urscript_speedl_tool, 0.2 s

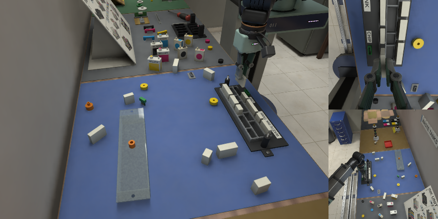R 230 390 599, 0 100 0, -97 0 -23, 7. Base. Camera 480, -2 66 75, 100 2 0

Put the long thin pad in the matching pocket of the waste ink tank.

speedl(in_tool([0.002, -0.002, 0.000, -0.01, 0.01, 0.02]), a=5)
rq_move(241)
set_base([0.000, 0.000, 0.00])
